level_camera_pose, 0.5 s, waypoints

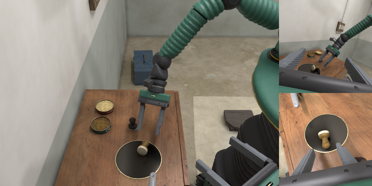R 24 709 648, -20 79 -59, -95 0 32, 59. L 187 513 387, -58 7 82, 82 0 58, 110. Camera 767, -1 63 77, 100 1 0
R506677412480579441405500532059 L547628347442507582582500558110

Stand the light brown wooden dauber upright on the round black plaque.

R503686405482579441404500529059
